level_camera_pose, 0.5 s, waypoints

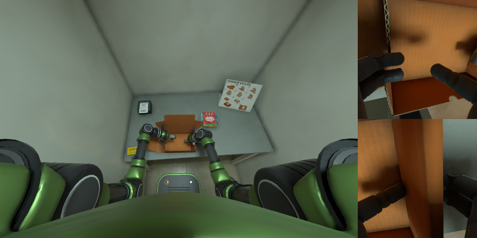R 117 952 329, 9 99 14, 100 -9 1, 23, tips 0 -21 127, 12 19 129, -12 19 129. L -76 894 325, 30 95 3, 95 -30 1, 32, tips 0 25 129, 12 -24 131, -12 -24 131. Base. Head 0 60. Camera 1744, 0 87 50, 100 0 0
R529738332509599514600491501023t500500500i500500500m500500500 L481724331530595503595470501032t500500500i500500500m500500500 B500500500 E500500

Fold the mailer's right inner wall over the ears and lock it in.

R529738332509599514600491501000t500515492i500485493m500485494 L481725331531595502595469501035t500499500i500495503m500499501
